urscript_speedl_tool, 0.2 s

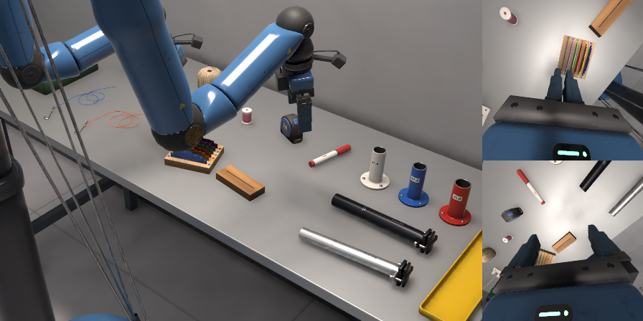R 131 734 1221, 10 98 14, 15 12 -98, 94. L -147 807 1418, 30 95 -6, -29 3 -96, 10. Camera 965, 0 58 82, 100 0 0

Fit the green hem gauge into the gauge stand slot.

speedl(in_tool([0.000, 0.000, 0.000, 0.00, 0.00, 0.00]), a=5) # right
rq_move(0) # right
speedl(in_tool([-0.057, 0.085, 0.136, -0.11, 0.45, 0.08]), a=5) # left
rq_move(235) # left
